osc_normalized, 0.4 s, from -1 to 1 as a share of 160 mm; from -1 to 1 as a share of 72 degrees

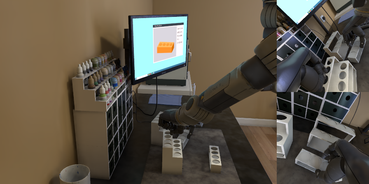R 441 -100 42, 10 26 -96, 96 -28 2, 19, tips 15 23 124, 16 68 125, 6 44 71, -10 40 63, -21 40 56. L 490 80 138, 18 -27 -95, -52 79 -32, 0, tips 21 -44 81, 18 -48 125, 6 -44 74, -10 -40 66, -22 -39 60. Camera 469 880 537, 17 -94 -29, -98 -18 -1

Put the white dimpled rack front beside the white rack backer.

[-0.139, 0.166, 0.107, -0.001, 0.001, 0.066, 0.93, 0.002, 0.007, -0.001, -0.001, -0.019, -0.003, 0.001, 0.001, -0.023, 0.001, -0.001, -0.017, -0.003, -0.002, -0.014, 0.000, 0.000, 0.000, 0.000, 0.000, 0.000, 1.00, 0.000, 0.000, 0.000, 0.000, 0.000, 0.000, 0.000, 0.000, 0.000, 0.000, 0.000, 0.000, 0.000, 0.000, 0.000]
